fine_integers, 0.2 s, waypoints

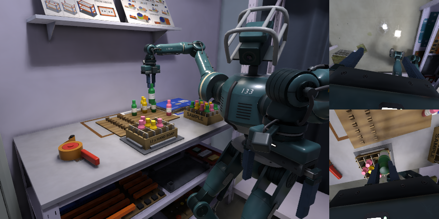R 292 -500 292, -1 0 -100, -97 -25 1, 24. L 426 406 239, 0 0 -100, 0 -100 0, 110. Base. Camera 774 610 512, -44 -85 -29, -89 46 0
29244,-50013,29177,24781,-19155,-163,2383,42600,40587,23921,-31406,-20,-7,11000,0,0,0

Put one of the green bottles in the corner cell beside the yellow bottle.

32057,-45403,29777,24832,-19191,-202,1996,42604,40587,23930,-31414,-20,-10,11000,-4,9,2
